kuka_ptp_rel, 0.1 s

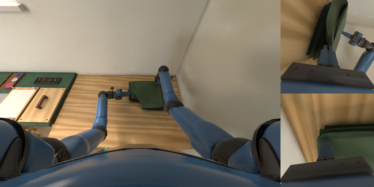R joints -4 37 56 0 -81 -91, 693 -169 889, 21 2 -98, -97 -8 -21, 0. L joints 11 14 68 -111 79 -4, 579 104 885, 32 -87 -38, 13 -36 92, 4. Torso joints 727. Base. Head 0 57. Camera 99 0 1639, 54 0 -84, 0 -100 0

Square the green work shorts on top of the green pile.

R: PTP_REL {A1 0.04, A2 -0.04, A3 0.07, A4 0.01, A5 -0.03, A6 -0.04}
L: PTP_REL {A1 -0.11, A2 -0.66, A3 0.93, A4 -0.03, A5 -0.27, A6 0.38}
L: GRIP(2.1)
